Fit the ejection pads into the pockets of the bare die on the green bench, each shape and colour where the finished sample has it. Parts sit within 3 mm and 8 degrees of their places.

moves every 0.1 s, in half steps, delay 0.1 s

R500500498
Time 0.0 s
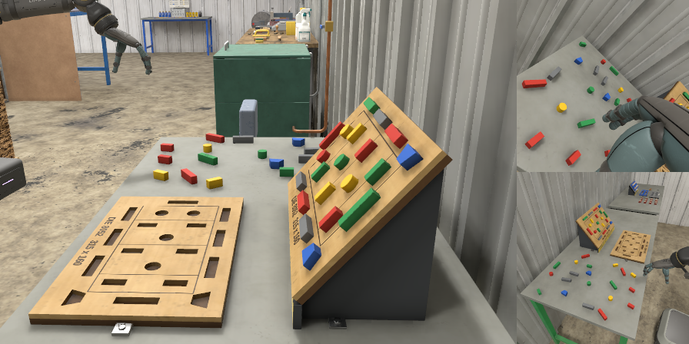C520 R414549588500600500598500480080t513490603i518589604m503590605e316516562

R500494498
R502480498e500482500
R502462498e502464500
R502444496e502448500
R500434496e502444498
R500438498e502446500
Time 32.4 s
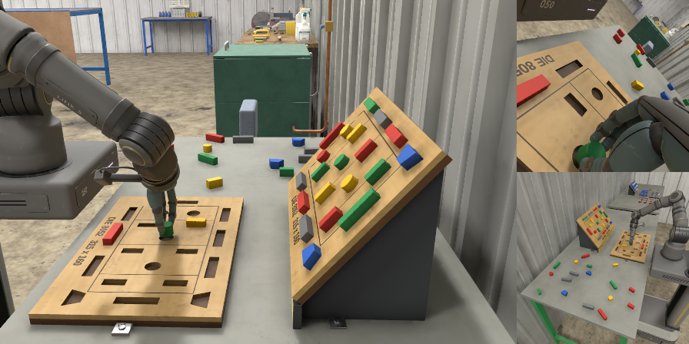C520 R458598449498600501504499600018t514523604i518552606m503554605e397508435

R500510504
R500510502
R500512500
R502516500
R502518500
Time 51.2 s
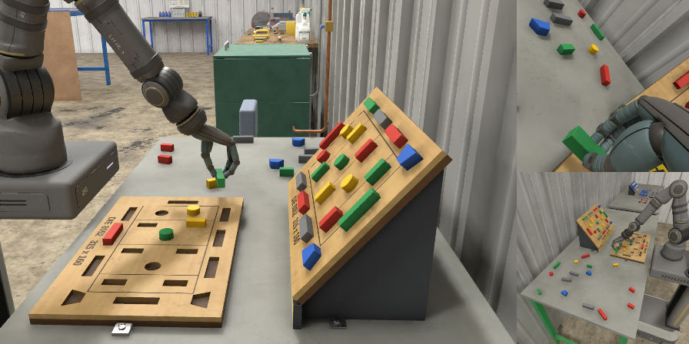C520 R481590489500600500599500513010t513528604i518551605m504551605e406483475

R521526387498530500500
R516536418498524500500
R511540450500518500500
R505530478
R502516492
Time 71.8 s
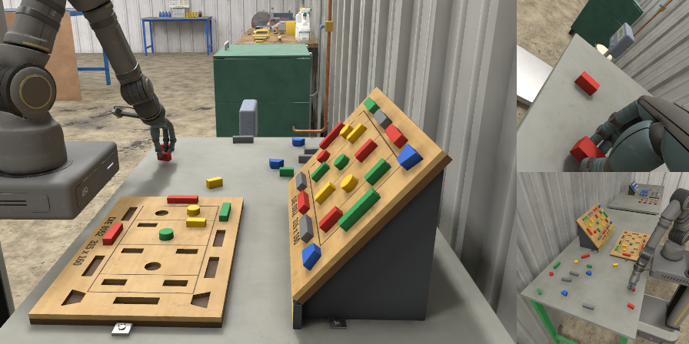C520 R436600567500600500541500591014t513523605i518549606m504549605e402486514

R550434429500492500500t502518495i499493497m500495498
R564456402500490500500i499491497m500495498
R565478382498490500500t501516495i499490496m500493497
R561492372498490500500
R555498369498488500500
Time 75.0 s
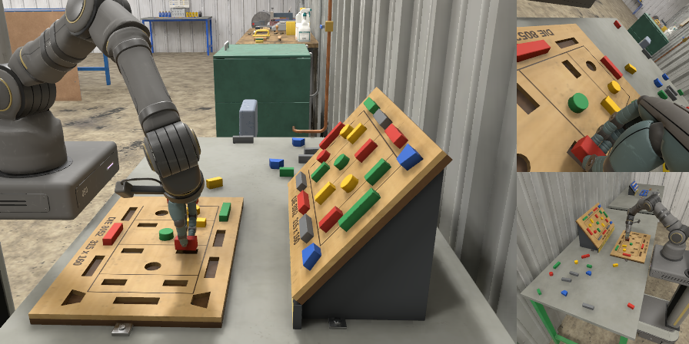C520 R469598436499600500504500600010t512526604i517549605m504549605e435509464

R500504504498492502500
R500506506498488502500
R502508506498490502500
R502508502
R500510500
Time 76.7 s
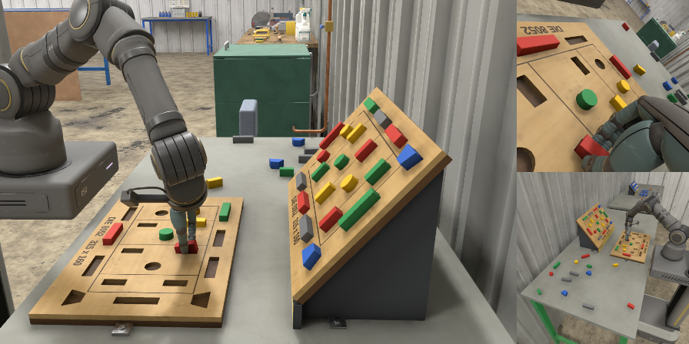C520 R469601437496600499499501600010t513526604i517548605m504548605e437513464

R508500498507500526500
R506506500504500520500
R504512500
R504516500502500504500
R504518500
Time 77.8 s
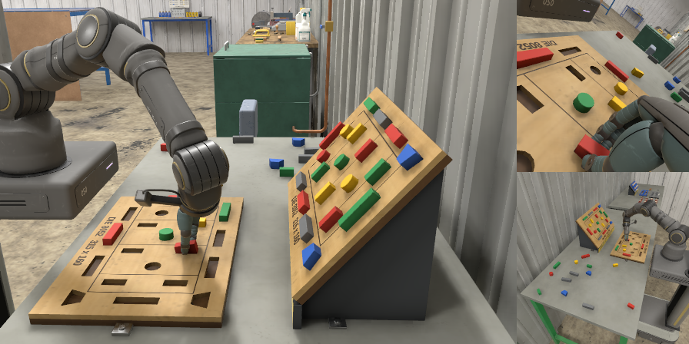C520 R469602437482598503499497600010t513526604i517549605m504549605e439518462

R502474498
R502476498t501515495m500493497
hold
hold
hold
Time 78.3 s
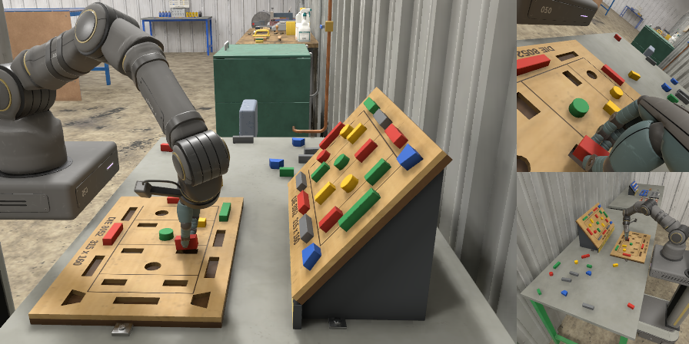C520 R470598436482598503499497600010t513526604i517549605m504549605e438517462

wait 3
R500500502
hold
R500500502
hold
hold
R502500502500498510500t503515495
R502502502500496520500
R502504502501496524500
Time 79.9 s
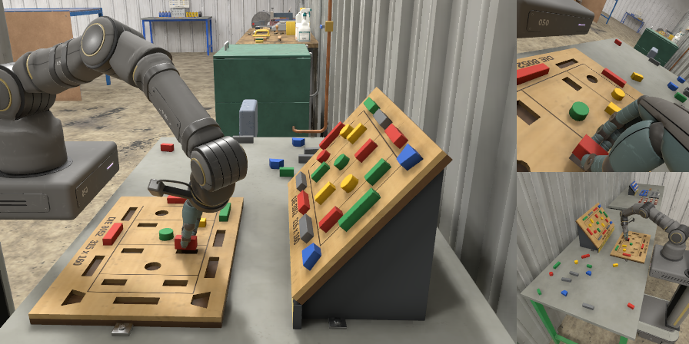C520 R470599437470595503497496600010t514526604i517549605m504548605e440522461

R500500500502494498500
R502502498504490494500
R502506498t500515495
R500508498
R500508500
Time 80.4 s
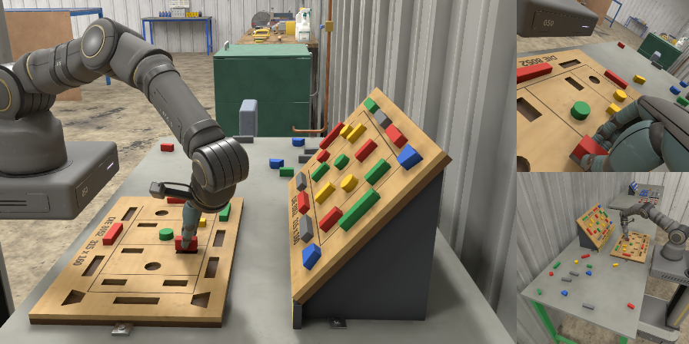C520 R470599437472596503493495600010t514526604i517549605m504548605e440523461

R500510500
R500514500e506512504
R500518500
R500518500
R500518502
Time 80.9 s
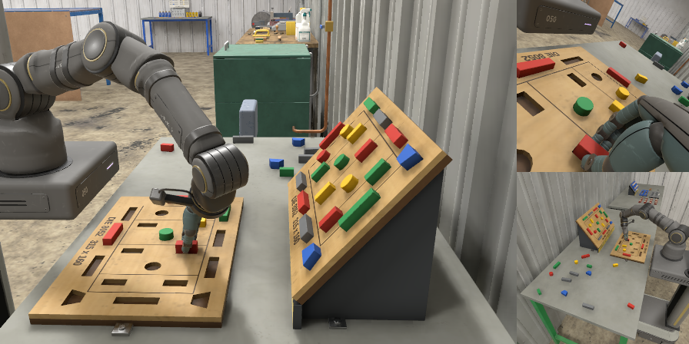C520 R470601436472596503493495600010t514526604i517549605m504548605e441524461

hold
hold
hold
R502518500500500502500t502524490i500486494m500493497
R502520500500500504500t503531485i499481491m500490496
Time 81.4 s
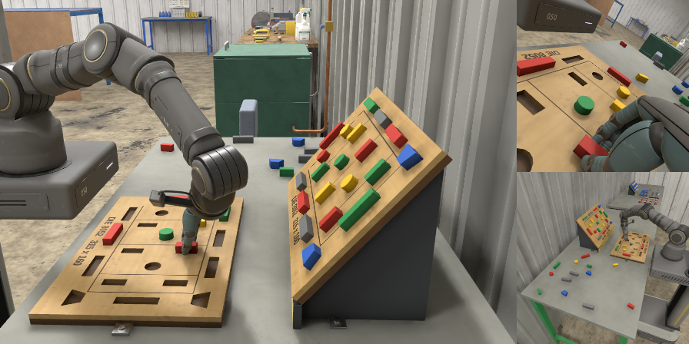C520 R470602437473596503493495600010t514525604i517548605m504547604e441525461

Rt503531485
R500522500500500506500t502531485
hold
hold
hold
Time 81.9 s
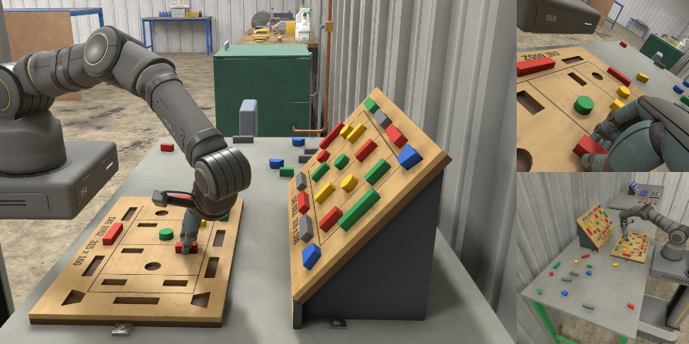C520 R470602437471596503493494600008t515526604i520548605m504547603e441526461

R500512500t501524490i497486494m500493498
R502504500t500509497i499495498m500497499
R502502500t500499500i500501500m500501500
Rt500499500i500501500
R500502500t500499500i500502500m500502500
Rt499498500i500502500m500502500
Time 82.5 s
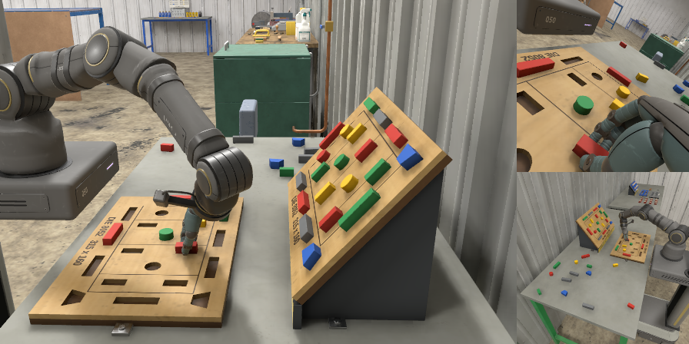C520 R470602437470595503493494600013t515524604i520551605m505549603e441526461

R500500500t499497500i501503500m500504500
Rt499496500
R500494500
R500490500t499497500
Rt499499500i499502500m500501501
Rt499501500i498502500m499502501
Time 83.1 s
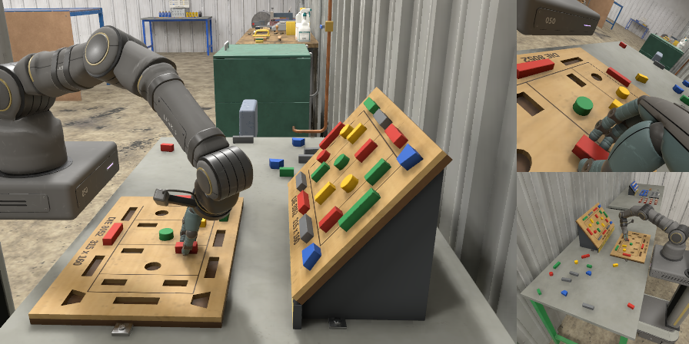C520 R470601437470595503493494600020t514520604i521553605m505553603e441525461

Rt499502500i498502500m499503501
Ri498502500m499502501
hold
Rt499501501m500501501
Rt499504500i499496500m500496500
Rt499504500
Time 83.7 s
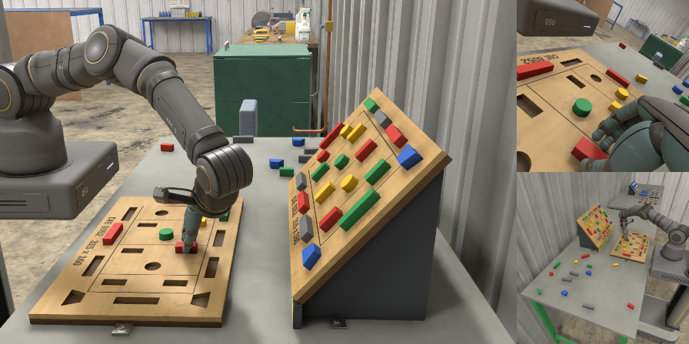C520 R470601437470595503493494600020t513522604i518555605m504555605e441525461

Rt500501500i500496500m500495500
Rt500499500i500496500m500495500
Ri500496500m500495500
Ri500496500m500495500
Ri500495500m499500500
Rt500507499i500497499m500499499
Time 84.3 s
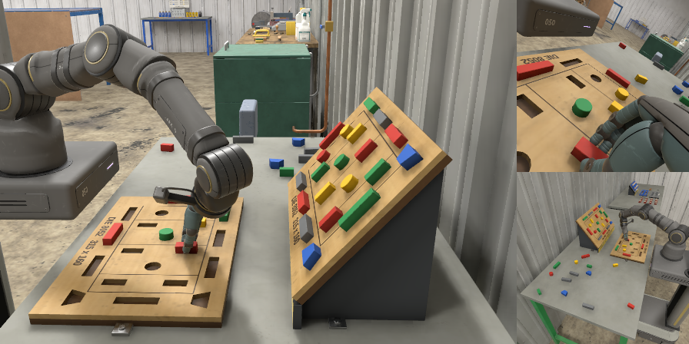C520 R470601437470595503493494600014t513522605i518549606m504548606e441525461

Rt501517495i499492496m500495497
Rt502526490i499486493m501492496
Rt503526490i499484493m501491496
Ri499484493
Rm500491496
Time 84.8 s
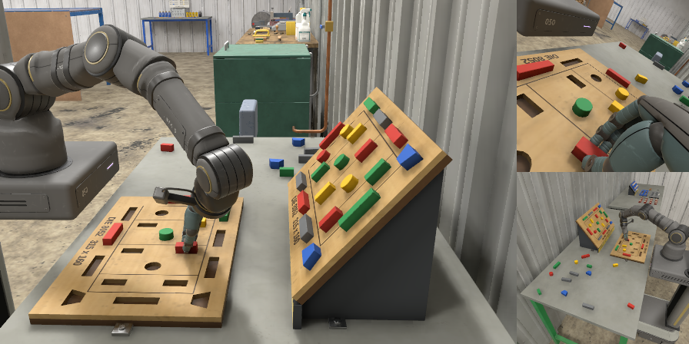C520 R470601437470595503493494600009t513526604i516548605m504547605e441525461

R500502500
R500508500
R500514500
R500518500
Rt501525490i503484493
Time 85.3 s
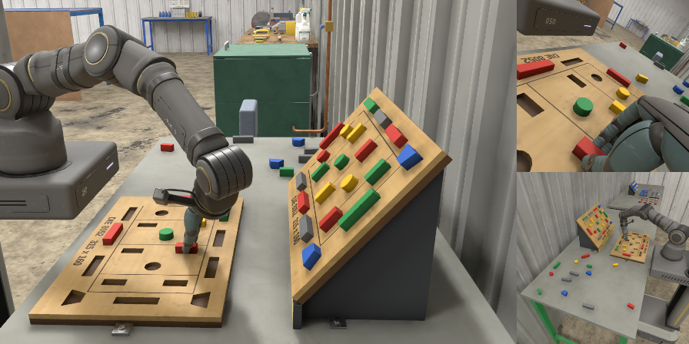C520 R470602437470595503493494600008t514526604i514548604m503546604e441526461

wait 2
R500506500t500513496i502491497m500496499
R502502500t501500500i499500500m500499500
Rt500499500i499501500m500501500
R500502498t500499500i499501500m500502500
Rt499499500i500502500m500503500
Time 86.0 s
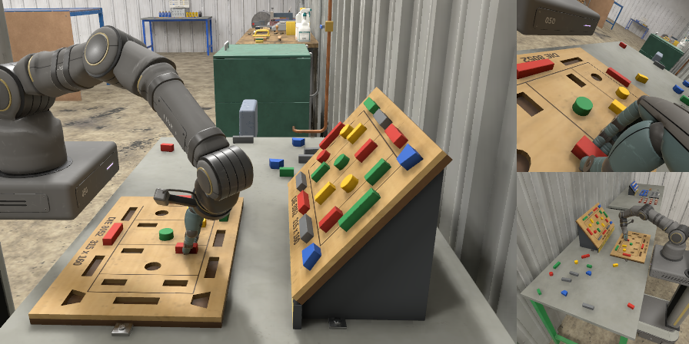C520 R470602437470595503493494600013t514523604i513550605m503548604e441526461

Rt500498500i500502500m500503500
R500500500t499492500i500510500m500513501
Rt499490500i502513500m500517500
R500496500t499494500m501519500
R500490500m501514500
R502476502i503502500m501502500
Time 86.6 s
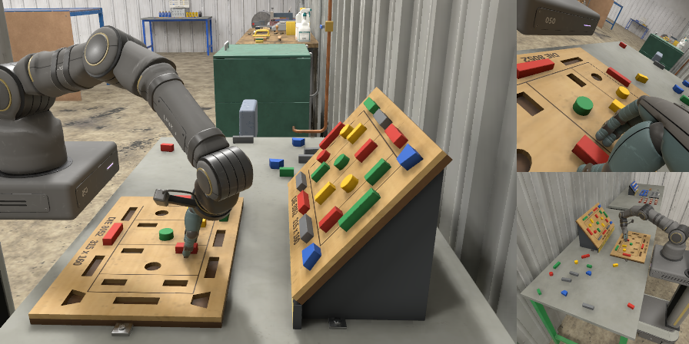C520 R470601437470595503493494600035t513515604i515562605m503564604e441526461

R504464510500500498500m500496501
R517454538500500496500
R530454567500502494500
R542464595500504492500m500498500e501450558
R549480611500504490500m500499500e504456564
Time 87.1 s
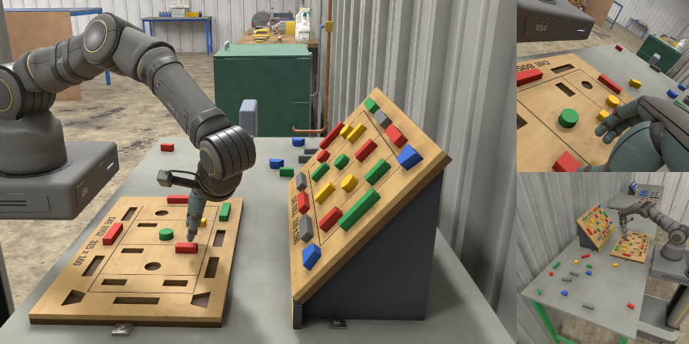C520 R472595442472596503493495600037t513514604i518564605m504565605e440520464

R553490619500504490500e502464564
R555496623500506490500e501472560
R555498623500506490500
R555498623500506490500
R555500623498504490500
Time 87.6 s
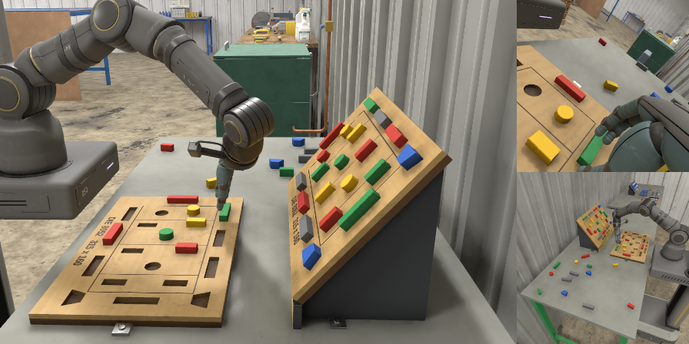C520 R485592469479598503496496600036t513514604i518564605m504564605e441511480

R555498623498504490500
R555500623498506490500
R555498623500506488500e501500552
R555498621500506488500
R555498623500504488500
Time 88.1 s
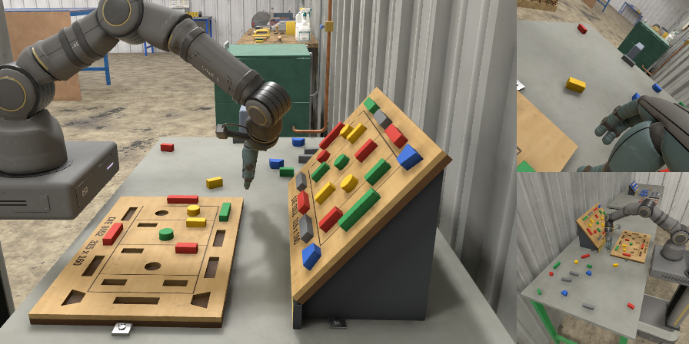C520 R497592495486599502500498600036t513514604i518564605m504564605e441511490

R553500623498504490500
R553500623498504490500
R555500621498506490500
R555502621500506490500
R553508615500506488500
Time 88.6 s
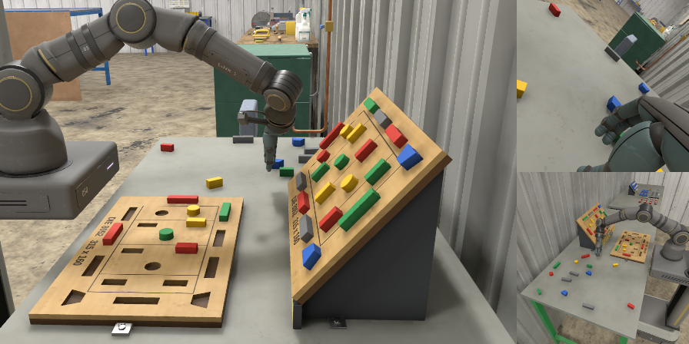C520 R509592520493600501503500600036t513514604i518564605m504564605e443516499

R549516607500504490500
R536526579500504492500
R523532549500504494500
R511526524
hold
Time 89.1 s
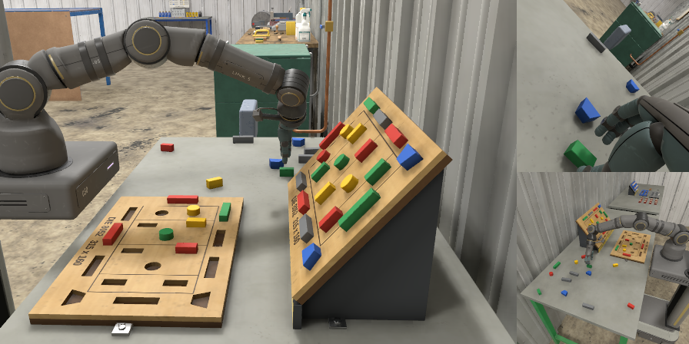C520 R517597539499600500506500600036t513514604i518564605m504564605e446526505

R500504500500500498500
R500500498
hold
hold
R500512498500498500500t500505500i500496500m500495500
R500522498
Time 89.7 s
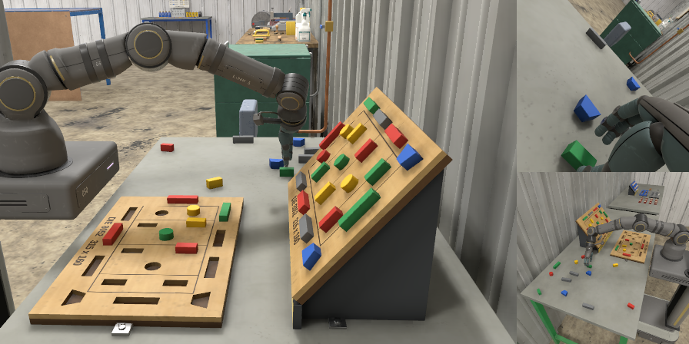C520 R518598539500600500506500600035t513515604i518563605m504563605e446526505

R500528498i500496500m500495500
R500526500t500504500i500496500m500495500
R500520498t500504500i500496500m500495500
R500512498t500504500i500496500m500495500
R500504498t500504500i500496500m500495500
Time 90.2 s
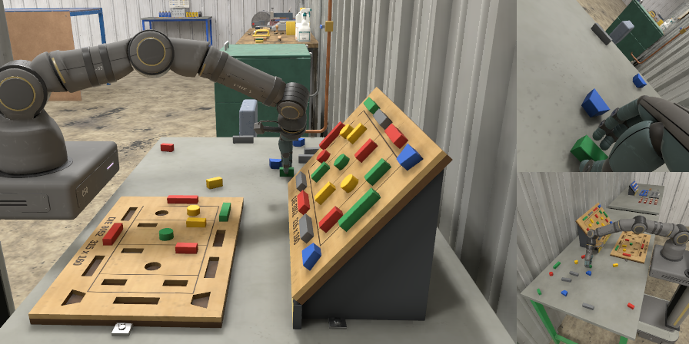C520 R518603539500600500505500600021t513522604i518556605m504554605e446530505

Rt500504500i500496500m500495500
Rt500504500i500496500m500495500
R500496498t500504500i500496500m500495500
R498480498t500499500i500496500m500500499e496488508
R496460492t500501500i500499500m500498499
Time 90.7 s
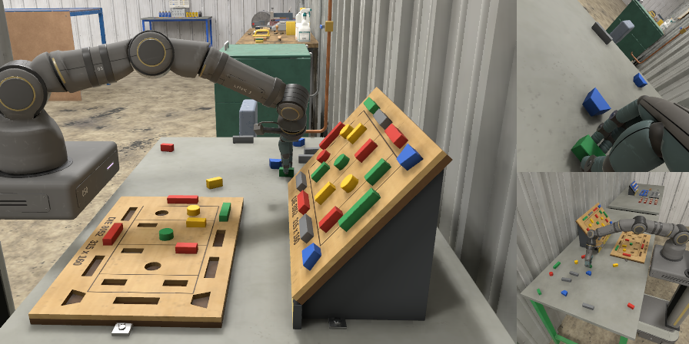C520 R518603539500600500505500600013t513525605i518552605m504550606e446530505

R479436476t500508498i500498499m500497499
R459426455t501515496i500495498m500495499
R434436430t501519494i499491497m500493498
R416458410t501516495m500493497
R406480398t501516494i499490496m500492496
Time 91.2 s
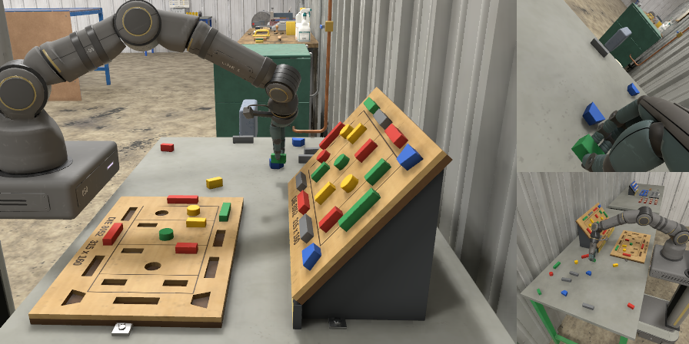C520 R509591529500600500506500600010t513527604i517551605m503549606e439511503

R401492394500498502500
R401498392e453434467
R401500392e455444467
R401500390e457452467
R401500390
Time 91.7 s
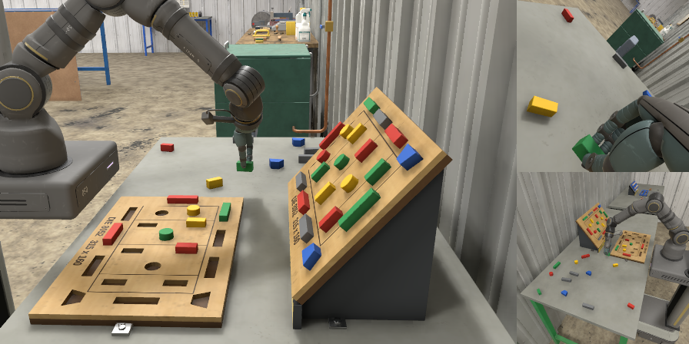C520 R490590510500600500505500600010t514527604i517550605m503549605e431498497

R401500390
R401500392
R401500392
R401500390t500516495m501493497
R401500390
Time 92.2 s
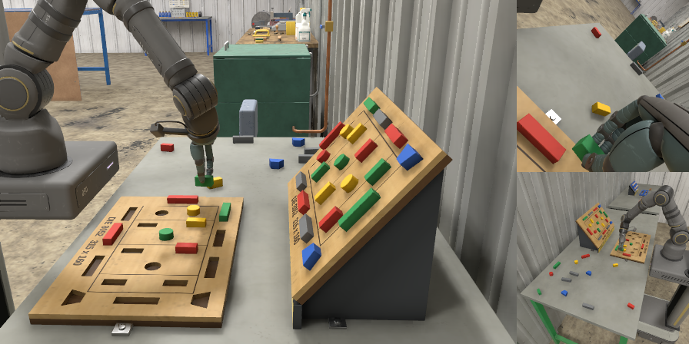C520 R467590485500600500505500600010t513527604i517550605m503549605e421489487

R403504392
R407514396e493498468
R416526406e507508468
R436538430e521518473
R461544457
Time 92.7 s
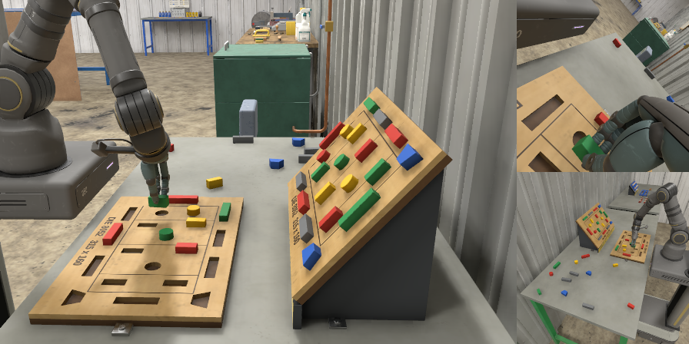C520 R450593466500600500505500600010t513527604i517550605m503549606e419488481

R482532480
R494518492
hold
hold
hold
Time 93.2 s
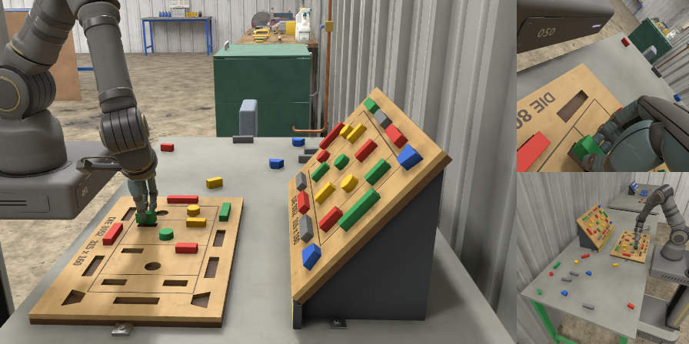C520 R446598462500600500505500600010t513527604i517550605m503549606e422491478

hold
Rt499516494i500491497
R502498500500494500500
R502498500498482500500
R500498500498476500500
R500498502498478500500
hold
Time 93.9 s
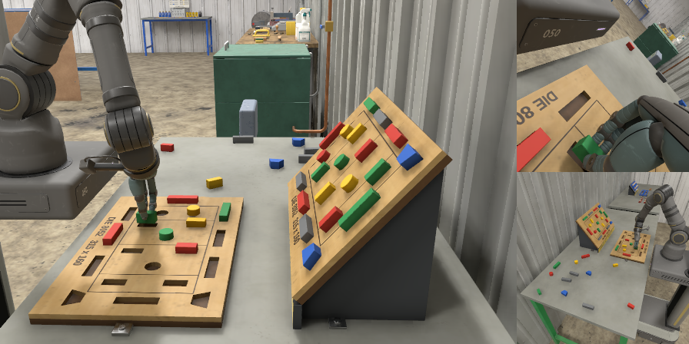C520 R446598462500600499495501600010t512527604i517550605m503549606e423491479

R500498500500494500500
hold
hold
R500504498500502500500
R500508498502504502500
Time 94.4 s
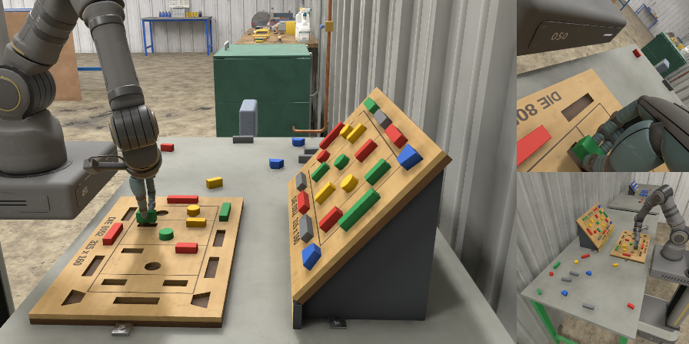C520 R446597462500600499491501600010t512527604i517550605m503549606e423491479

R500514498
R502516498
R502518500500502500500
R500518500
R500518500
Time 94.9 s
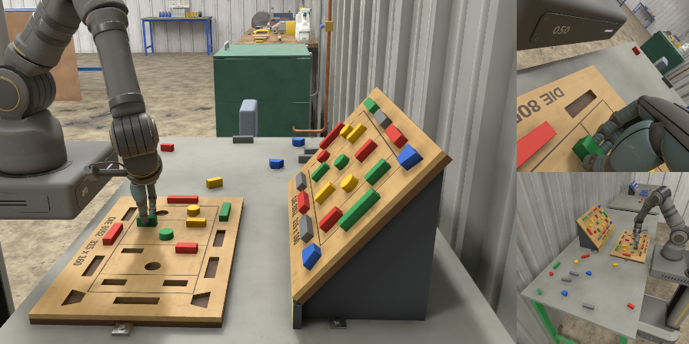C520 R446600462499600500493500600010t512527604i517550605m503549606e425493478

R500518500
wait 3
R502504498t500508498i500496499m501496499
R502502498t500501500i500500501m500500501
R502500498t500499500i500501500m500501500
Rt500499500i500501500m500502500
R500496500t500498500i500502499m500502499
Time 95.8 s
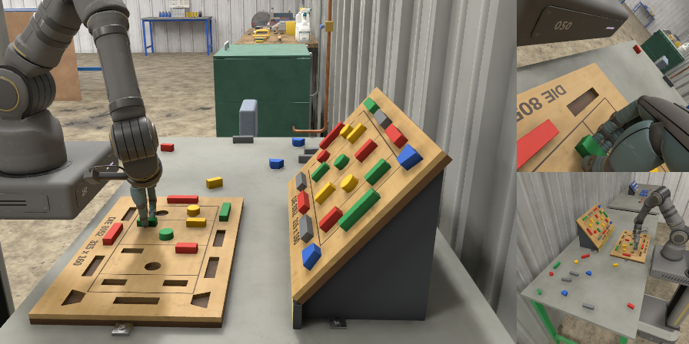C520 R446602462499600500494500600013t512525604i517552605m503550606e426494478

R500490500t500498500i500503500m500502500
R500476504t500491500i500510500m500511499
R500460512t500490500i500510501m500512500
R503452544500504502500t500493500
R504452580500508504500
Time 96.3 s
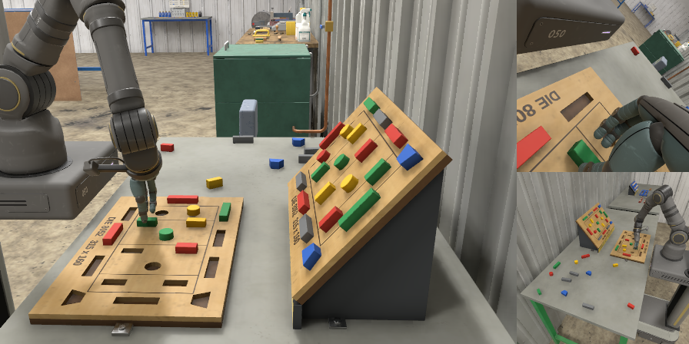C520 R447596465499600499494501600034t512516604i517562606m503562605e421490480

R503466614500510506500
R501480632502512508500i501501500
R501492640502512508500
R499496642502514508500
R495498642502512506500
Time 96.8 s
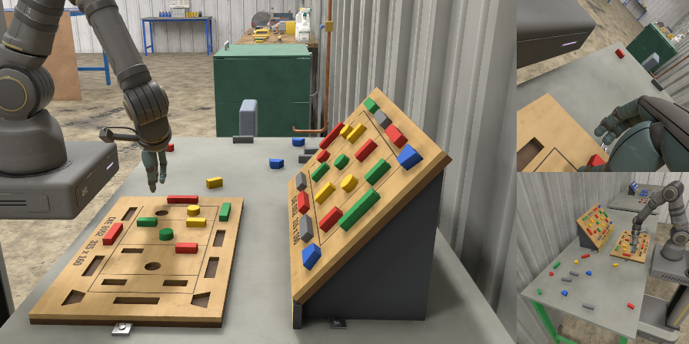C520 R447592491494600500503500600036t512515604i518564606m503564606e410483488

R493500642502512504500
R491500642502512502500
R491500642502512502500
R489498640502512502500
R487498640502512500500
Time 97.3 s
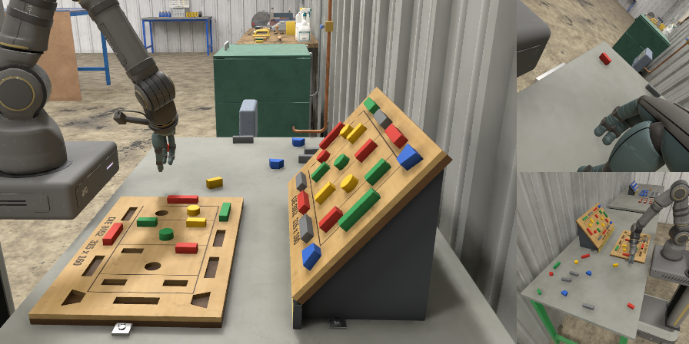C520 R445592521492600501511500599036t512515604i518564606m503564606e405481493

R483498640502512498500e487500538
R481500642502512498500e491502540
R479500643500512496500
R479500643500512496500
R477498641500512496500
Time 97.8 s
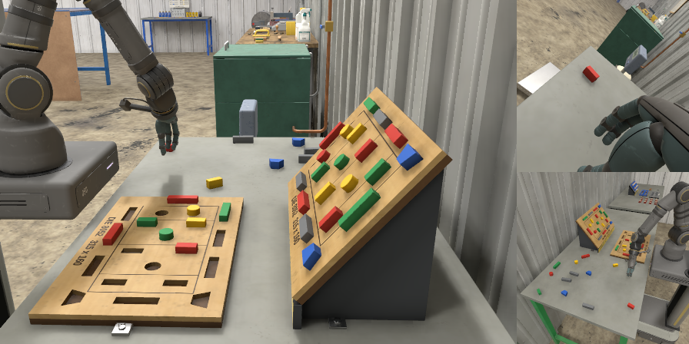C520 R441592551493600501520501598036t512515604i518564606m503564606e403482501

R475498641500512494500
R471498641500512494500
R471500641500510492500
R469506637500510492500
R471514627500508492500
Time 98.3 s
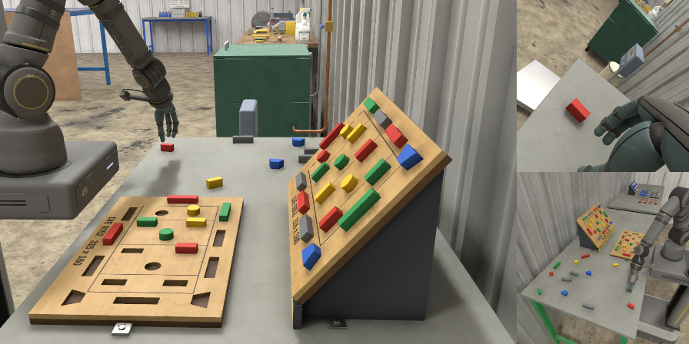C520 R436592581497600500528501596036t512515604i518564606m503564606e405486512

R478526597
R487532562
R497524532
hold
hold
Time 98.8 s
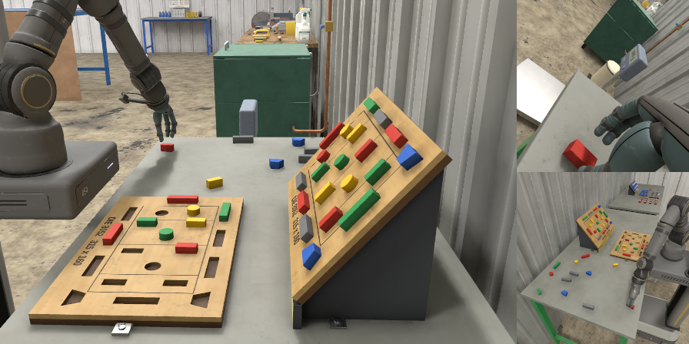C520 R432598594499600500530501595036t512515604i518564606m503564606e405491523

hold
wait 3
R502498496
hold
hold
hold
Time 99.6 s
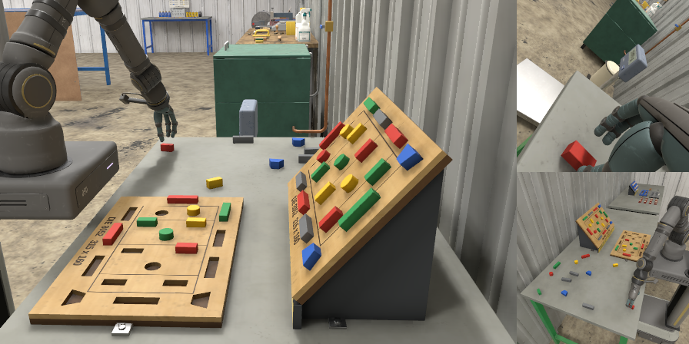C520 R433598594500600500530500596036t512515604i518564606m503564606e404491523

hold
R500512498t500505500i500494500m500494500
R500524500
R502530500t500505500i500493500m500494500
R502526500t500504500i500493500m500494500
R502520498502500500500t500504500i500493500m500494500
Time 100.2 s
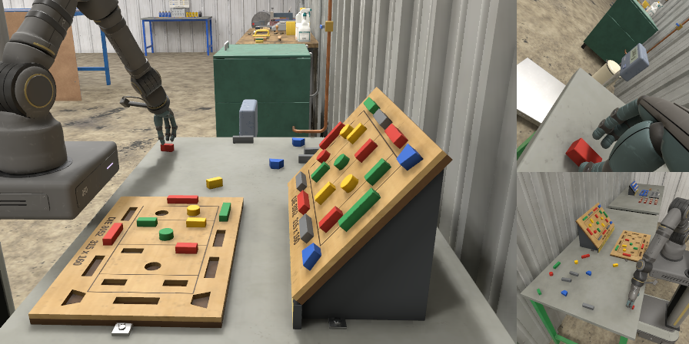C520 R432601595500600500530500596026t512519604i518558606m503558606e403493526

R502512498t500504500i500493500m500494500
R502506498t500504500i500493500m500494500
Rt500504500i500493500m500494500
Rt500499500i500498499m500494499
R500496498t501506498i499494497m500498498
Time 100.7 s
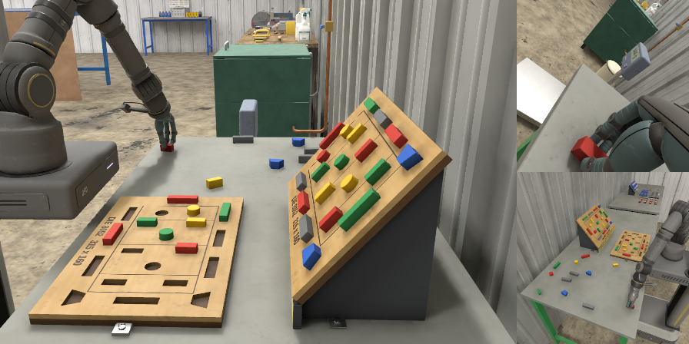C520 R433604595500600501530499596013t512523605i518549607m503549606e401494529

R500482496t501513496i499491496m501497498
R502464494498500502500t502520494i499489496m501497498
R510452488498506504500t502518494
R520446482498512504500t502517495i499489496m500495498e509472456
R523446477496518506500i499488495
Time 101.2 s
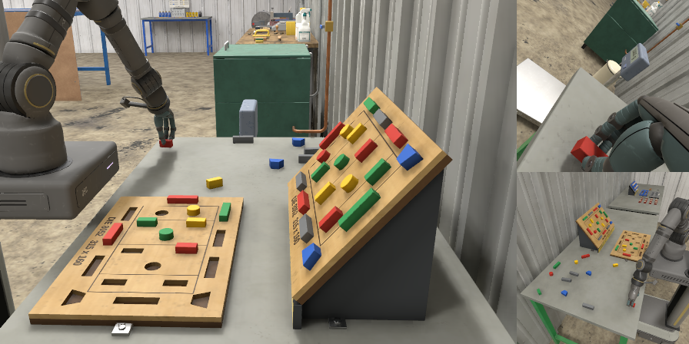C520 R433599594499600500530501595010t513525604i518548606m504549605e404492524

R531452463494524508500t502515495m500494497
R547462441492534512500
R562474420492542514500
R568484408494546514500
R568492404494546514500
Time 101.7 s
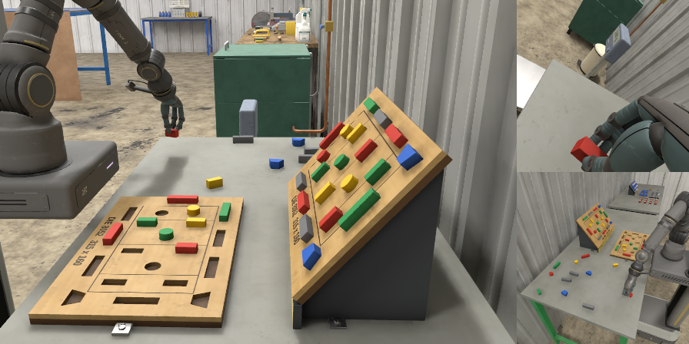C520 R442590583491600497551507586010t513525604i519547606m503549605e398486518

R566498400496548514500
R562500398496548514500
R560500397498548514500
R555500395498548512500
R553500395500548512500
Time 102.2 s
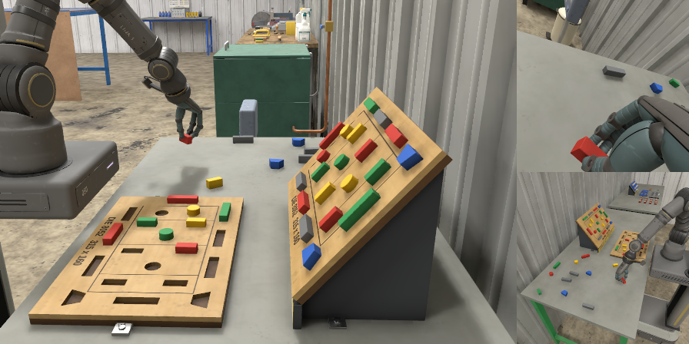C520 R454589563480598500576515564010t513525604i519547606m503549605e399484513

R549500393500548510500
R543500391500548510500e504496484
R539500391502548508500e502496484
R535500391502548508500
R531500389502548506500
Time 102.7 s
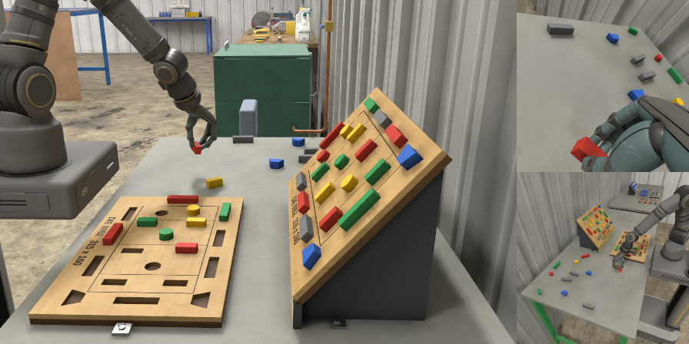C520 R464589540474596510592521534010t513525604i519547606m503549605e400483509

R527500389502550506500
R523500389502550504500
R519500390500550504500
R515500390500548502500
R509500390500548502500
